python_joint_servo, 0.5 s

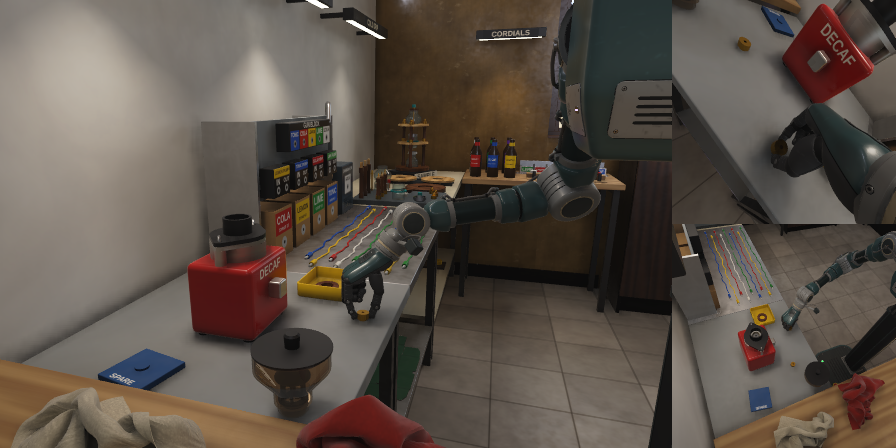R joints -5 41 -18 101 40 -45 -6, 445 -228 736, 1 0 -100, 91 42 1, 12, tips 15 25 125, 16 61 126, 7 43 74, -10 40 66, -22 39 59. Torso joints 754. Base. Camera 183 675 1167, 32 -92 -25, -94 -33 -1
arm.servo_j([-0.091, 0.711, -0.307, 1.757, 0.703, -0.782, -0.111])
arm.gripper.move(0.012)
arm.move_thumb(0.015, 0.025, 0.125)
arm.move_index(0.016, 0.061, 0.126)
arm.move_middle(0.007, 0.043, 0.074)
arm.move_ring(-0.010, 0.040, 0.066)
arm.move_little(-0.022, 0.039, 0.059)
torso.move(0.754)
base.move(0.000, 0.000, 0.000)

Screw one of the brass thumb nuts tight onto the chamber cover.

arm.gripper.move(0.000)
arm.move_thumb(0.016, 0.041, 0.120)
arm.move_index(0.018, 0.047, 0.120)
arm.move_middle(0.007, 0.044, 0.069)
arm.move_ring(-0.010, 0.040, 0.061)
arm.move_little(-0.020, 0.039, 0.054)
